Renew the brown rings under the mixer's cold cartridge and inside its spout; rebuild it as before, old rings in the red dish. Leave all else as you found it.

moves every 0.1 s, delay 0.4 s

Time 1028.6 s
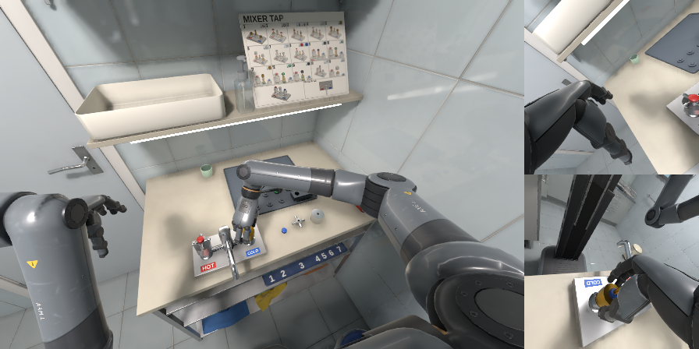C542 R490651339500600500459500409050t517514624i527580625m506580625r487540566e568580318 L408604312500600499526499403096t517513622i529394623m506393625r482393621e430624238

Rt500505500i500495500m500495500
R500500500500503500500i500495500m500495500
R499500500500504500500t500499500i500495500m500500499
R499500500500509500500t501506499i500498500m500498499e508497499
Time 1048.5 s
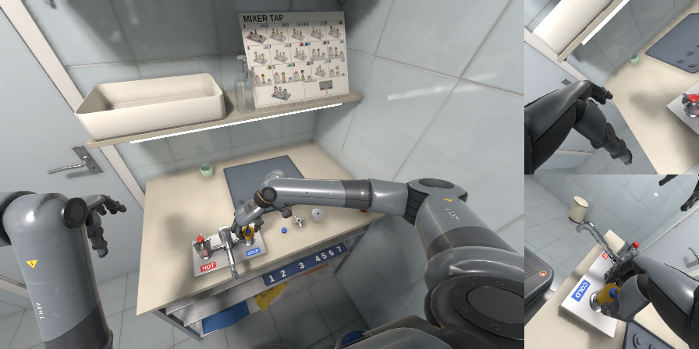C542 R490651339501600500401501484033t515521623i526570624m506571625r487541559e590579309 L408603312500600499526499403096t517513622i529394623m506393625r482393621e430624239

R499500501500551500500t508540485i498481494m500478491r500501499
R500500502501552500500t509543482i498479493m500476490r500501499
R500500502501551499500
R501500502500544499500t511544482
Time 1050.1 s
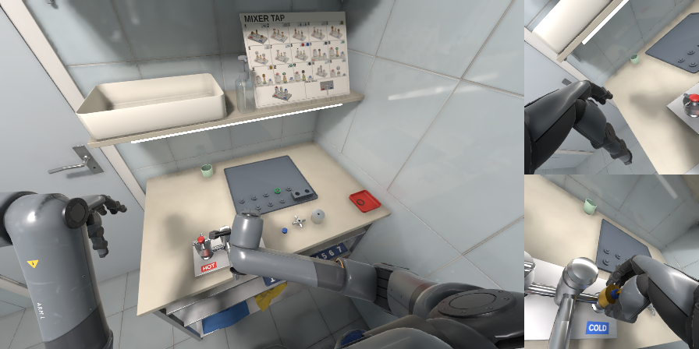C542 R489651338499600500504500600032t508521623i525568624m506573625r486543556e573616284 L409604312500600499526499403096t517513622i529394623m506393625r482393621e431624238

Rt500499500i500501500m500503500 L501500499
Rt502495500i500504500m500506500r500499502
Rt506490500i501511500m500510500r500499505
Rt507492500i501512500m500508499r500497506
Rt506496500i501507500m500503499r500498506
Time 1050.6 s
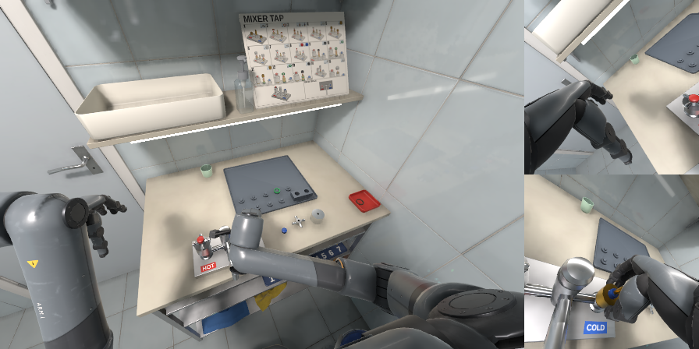C542 R489651339500600500507500600038t507518623i526571625m506574625r486543556e572616284 L408604312500600499526499403096t517513622i529394623m506393625r482393621e430624238

Rt504500501i500501500r500499505
Ri500499500
R500498500r500500502
R500491500
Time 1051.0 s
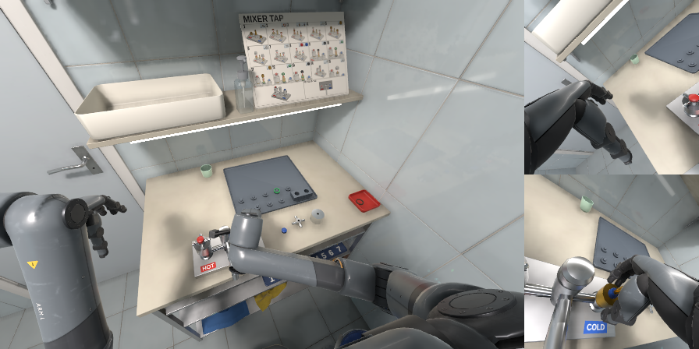C542 R489651339500600500507500600057t513510623i527583625m506584625r487540562e572616284 L408604312500600499526499403096t517513622i529394623m506393625r482393621e431624238

R500483500r500500501
R500479500e499497507
R500477500e499496508
R500478500
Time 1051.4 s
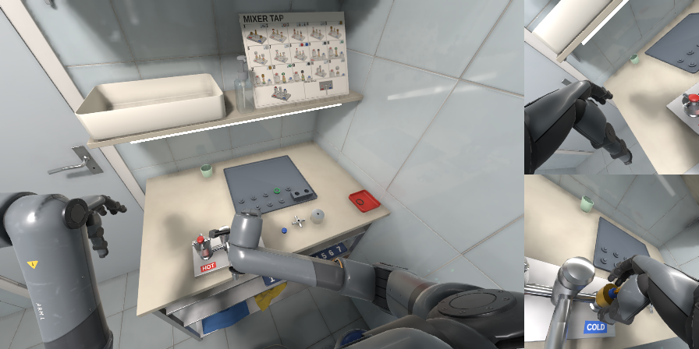C542 R489651339500600500507500600056t516510624i527582625m506583624r487540566e572616284 L408604312500600499526499403096t517513622i529394623m506393625r482393621e431624238

R501479500
R509483503500499500500
R518489507
R530499511500498500500
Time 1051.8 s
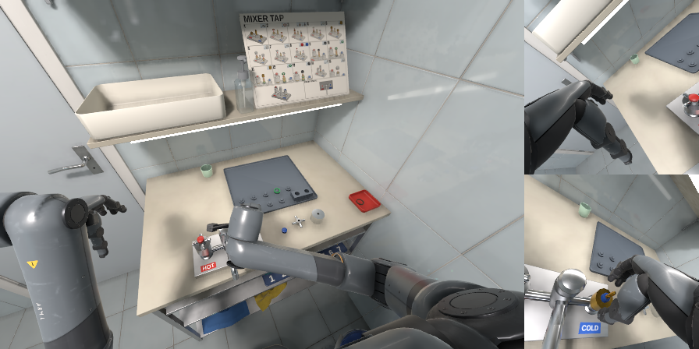C542 R489641339500600500507500600056t516510624i527582625m506583624r487540567e571615287 L408604312500600499526499403096t517513622i529394623m506393625r482393621e431624238

R541507515500496500500
R546512517500495500500e545486484
R547514518501495500500e544483483
R548514518501495500500e541481481
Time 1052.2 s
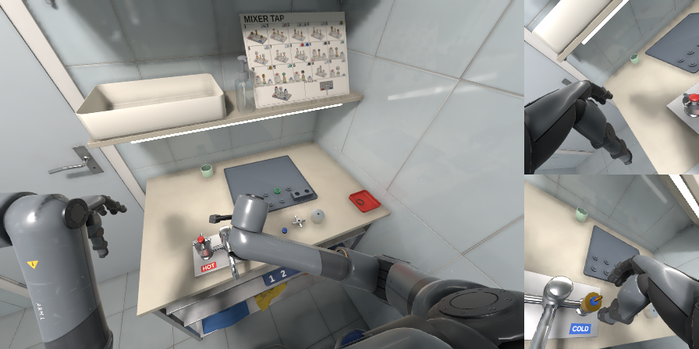C542 R495635341500600500506500600056t516510624i527582625m506583624r487540567e577613286 L408604312500600499526499403096t517513622i529394623m506393625r482393621e431624238

R548514518501495501500e537480480
R547515518501495501500e533479481
R547515518501495500500e528478483
R548514518501495500500e524477485
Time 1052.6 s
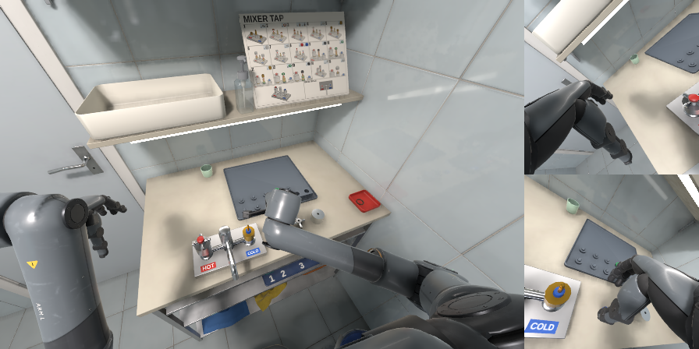C542 R515641348500600500498500600056t516510624i527582625m506583624r487540567e595606278 L408604312500600499526499403096t517513622i529394623m506393625r482393621e430624238

R547515518501495500500e521478487
R543514517500496500500
R539513515500497500500
R531512512501498500500
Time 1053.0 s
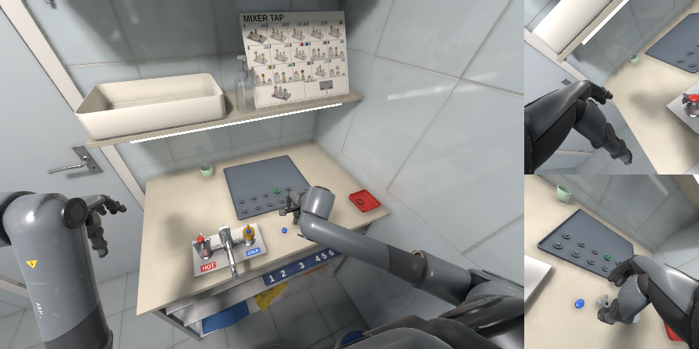C542 R536647356499600501490499599056t516510624i527582625m506583624r487540567e608596271 L408604312500600499526499403096t517513622i529394623m506393625r482393621e430624238

R523511509501499500500
R513507505
hold
hold
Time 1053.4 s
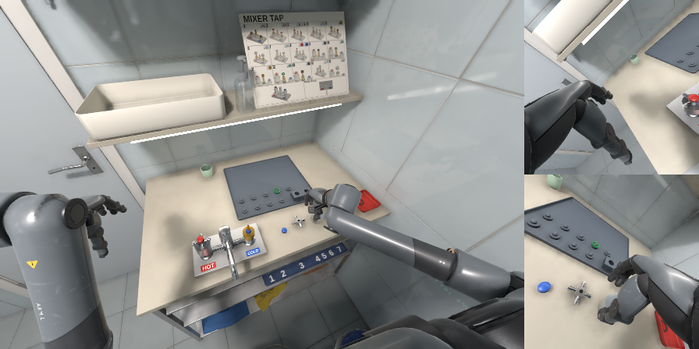C542 R554653363499600501484499599056t516510624i527582625m506583624r487540567e614590268 L408604312500600499526499403096t517513622i529394623m506393625r482393621e430624238

hold
R499506500t501495500i501506500m500505500
R499512500
R500514500
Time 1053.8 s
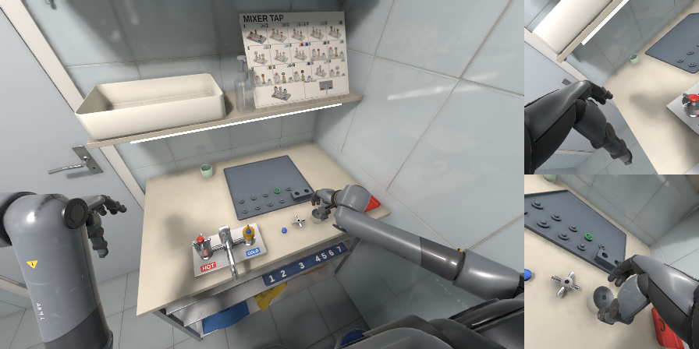C542 R559655365499600502483498599056t516510624i527582625m506583624r487540567e614589267 L408604312500600499526499403096t517513622i529394623m506393625r482393621e430624238

R500513500i500501500
R500511500
R500509500
R499506500
